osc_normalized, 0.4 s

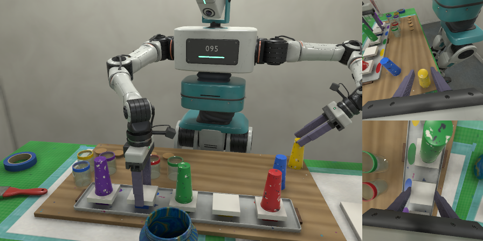R 600 -124 61, 0 0 -100, 99 10 0, 75. L 248 349 131, -1 -71 -70, -100 0 1, 55. Base. Camera 1232 147 562, -90 -22 -37, -24 97 0

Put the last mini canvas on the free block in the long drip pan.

[0.001, 0.000, -0.052, 0.000, 0.000, 0.000, -0.41, 0.000, -0.004, -0.101, 0.007, -0.008, -0.001, 0.48, 0.000, 0.000, 0.000]
